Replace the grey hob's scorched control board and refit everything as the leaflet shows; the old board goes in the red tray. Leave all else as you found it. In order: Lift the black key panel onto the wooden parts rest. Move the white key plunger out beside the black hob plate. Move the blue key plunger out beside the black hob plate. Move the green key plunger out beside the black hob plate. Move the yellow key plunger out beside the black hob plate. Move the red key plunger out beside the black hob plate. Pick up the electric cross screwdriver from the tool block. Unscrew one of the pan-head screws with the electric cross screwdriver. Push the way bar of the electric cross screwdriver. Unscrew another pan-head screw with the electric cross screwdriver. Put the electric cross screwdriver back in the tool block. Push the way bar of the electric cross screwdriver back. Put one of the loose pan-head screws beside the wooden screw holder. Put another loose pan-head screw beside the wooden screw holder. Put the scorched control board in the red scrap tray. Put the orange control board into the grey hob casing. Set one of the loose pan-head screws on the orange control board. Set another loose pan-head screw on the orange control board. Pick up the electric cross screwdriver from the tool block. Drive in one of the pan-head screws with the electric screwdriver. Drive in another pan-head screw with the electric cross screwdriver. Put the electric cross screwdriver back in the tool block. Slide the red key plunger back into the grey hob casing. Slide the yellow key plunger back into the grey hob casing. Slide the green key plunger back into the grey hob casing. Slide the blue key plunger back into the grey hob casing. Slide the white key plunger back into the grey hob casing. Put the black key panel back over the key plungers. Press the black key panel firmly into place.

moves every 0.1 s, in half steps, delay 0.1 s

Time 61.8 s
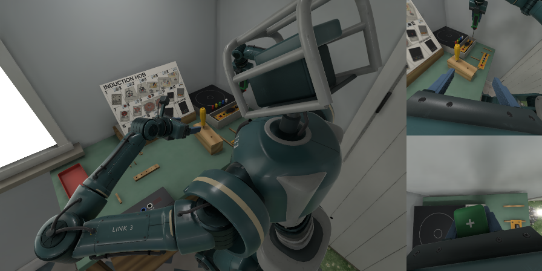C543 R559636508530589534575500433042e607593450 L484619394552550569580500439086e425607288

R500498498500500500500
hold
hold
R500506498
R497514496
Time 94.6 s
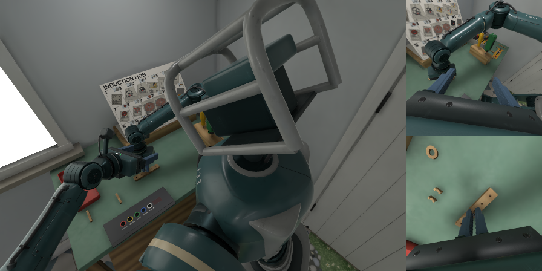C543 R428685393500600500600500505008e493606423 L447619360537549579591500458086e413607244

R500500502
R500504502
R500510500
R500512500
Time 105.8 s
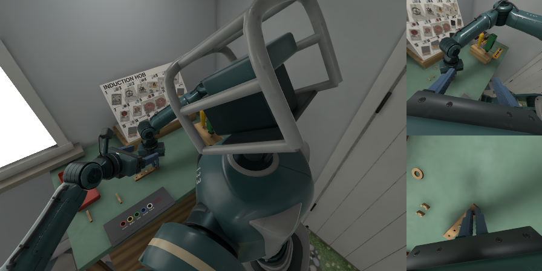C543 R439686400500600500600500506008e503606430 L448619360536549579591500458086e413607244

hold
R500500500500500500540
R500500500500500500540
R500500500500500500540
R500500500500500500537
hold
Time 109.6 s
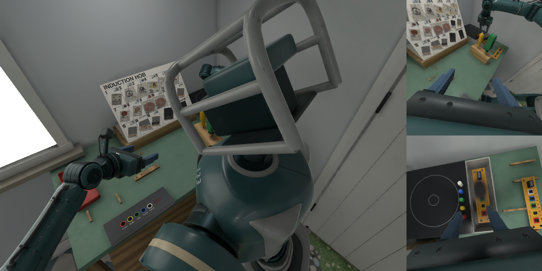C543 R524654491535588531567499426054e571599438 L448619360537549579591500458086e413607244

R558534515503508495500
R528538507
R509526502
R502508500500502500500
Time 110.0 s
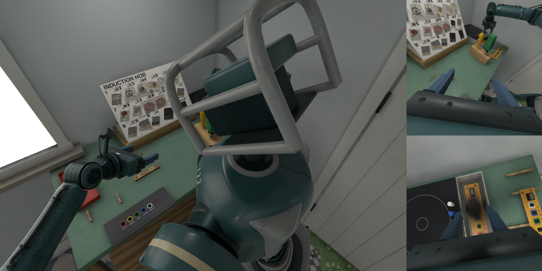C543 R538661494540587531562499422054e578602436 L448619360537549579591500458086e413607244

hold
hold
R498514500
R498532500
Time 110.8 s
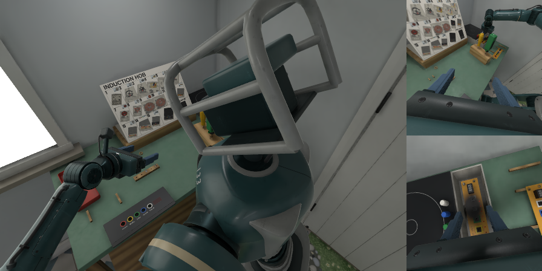C543 R538670494540586530561499421054e575602437 L448619360536549579591500458086e413607244

R500528500
R500524500
R500516500
hold
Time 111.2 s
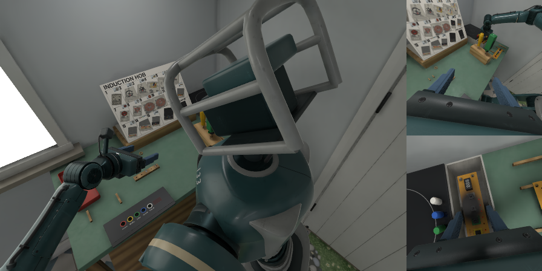C543 R538677494540586530561499421054e573603437 L448619360536549579591500458086e413607244

hold
hold
R500498500500500500460
R500500500500500500460
R500500500500500500460
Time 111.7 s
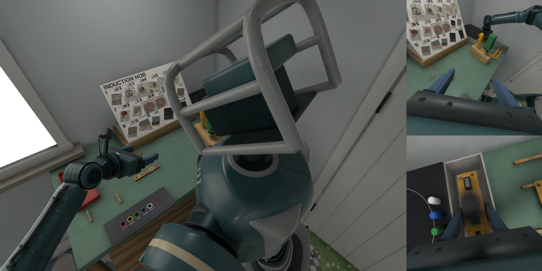C543 R538678494540586530561499421051e573603438 L448619360536549579591500458086e413607244

R500500500500500500490
R500500500500500500490
R500500500500500500490
R500492500
R500478500
R500456500
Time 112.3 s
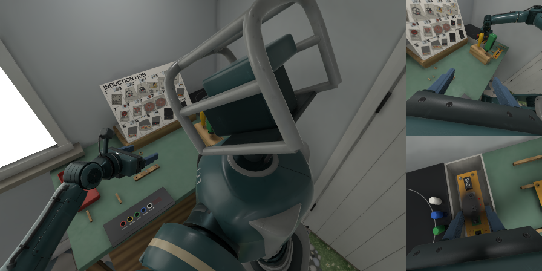C543 R538677494540587530561499421049e573603437 L448619360537549579591500458086e413607244

R500434500
R479428496500496500500
R441438489500488500500
R413450484500482498500
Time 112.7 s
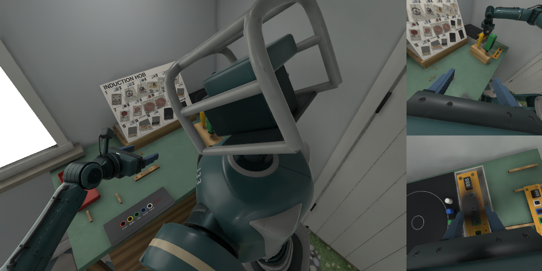C543 R534663494538587531563500423049e576602436 L448619360536549579591500458086e413607245

R401462480500478498500
R398468479500476500500
R398470477500476500500e441474513
R399470473500476500500
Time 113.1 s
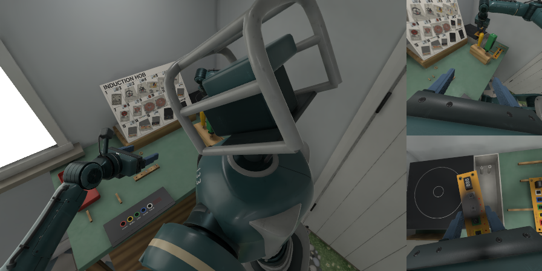C543 R512655489533586537576499434049e565598440 L448619360536550579591500458086e413607245

R400472466500476502500
R401474462500476502500
R402474458500474500500
R403474453500474500500
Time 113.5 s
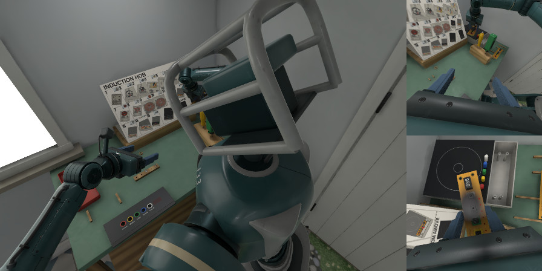C543 R491649482526586543586500449049e552594442 L448619360536550579591500458086e413607245

R405476449498474500500e436478496
R408478446498474500500e440478493
R409478442500474500500e441482491
R413484437500472500500e437482488
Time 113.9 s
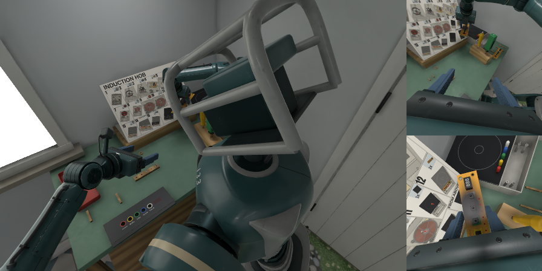C543 R470643470517587547595499468049e538589441 L448619360536549579591500458086e413607245

R414486435500472500500
R417486430500472502500
R419490426500472502500
R420494424500472500500
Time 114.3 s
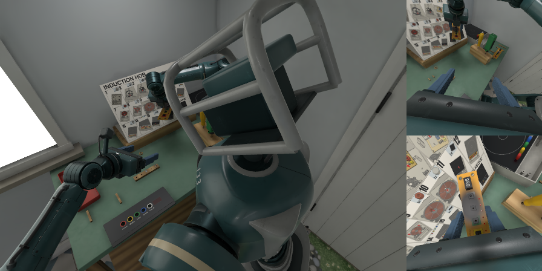C543 R451640455506586550599499488049e524586438 L448619360536549579591500458086e413607245

R422498421500472500500e438490473
R426502421500472500500e441490471
R428504420500472500500e443496468
R427512418498470500500e441504467
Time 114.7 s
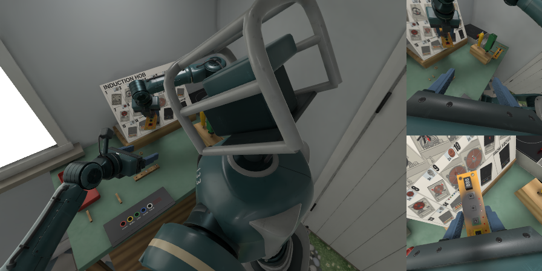C543 R434640438496586550600499510049e510585432 L448619360536550579591500458086e413607245

R429516418498470500500e445506466
R431522418500470502500e444510462
R431530418500468502500e445514460
R430540424500468500500
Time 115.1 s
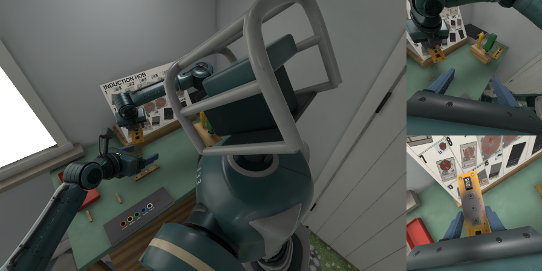C543 R419645420485587547595499532049e497586424 L448619360536550579591500458086e413607245

R432548432500468500500
R431560440500468502500
R431568450500468502500
R434576466500468502500
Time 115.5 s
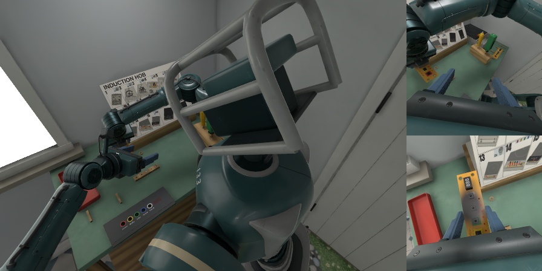C543 R403656405474587542584499554049e486593415 L448619360536550579591500458086e413607245

R437584482500470502500e470552463
R448576494500476502500e477548466
R461558497500482502500e485538472
R478534500500488500500
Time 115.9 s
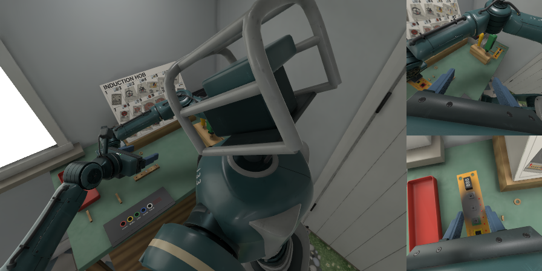C543 R391673401466587536571499570049e479604406 L447619360536550579591500458086e413607245

R491514504
hold
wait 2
B500501500
B502506500
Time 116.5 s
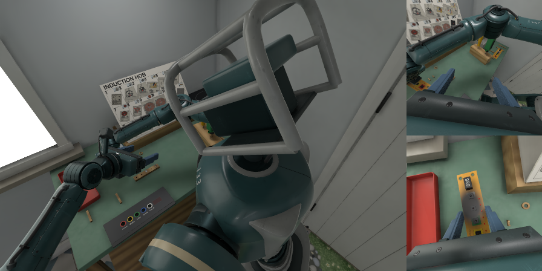C543 R389676401465587535568499573049e477607403 L448619360537549579591500458086e413607245

B505512500
R500500498 B508519500
B510525500
B512529500
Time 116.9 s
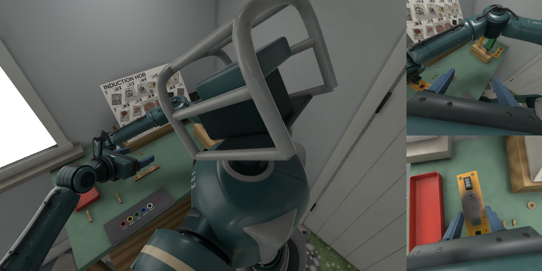C543 R385676398464587535569499573049e473607400 L444619357536550579591500458086e409607241

B513532500
B514533500
B514533500
B513533500
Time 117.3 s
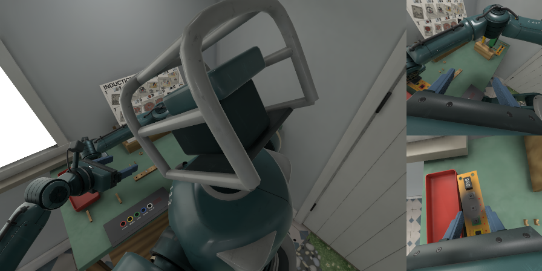C543 R373676389465587535569499573049e462607391 L432619348536549579591500458086e398607232

B512531500
B510527501
B509522501
B507516500
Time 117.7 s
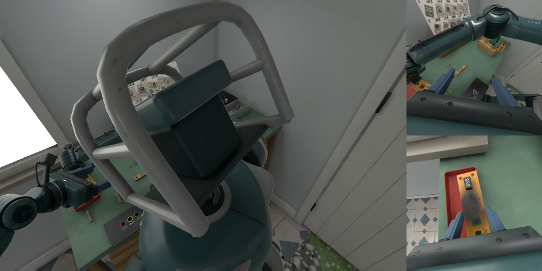C543 R361676379465587535569499573049e450607382 L420619339536549579591500458086e386607223

B504510500
hold
hold
hold
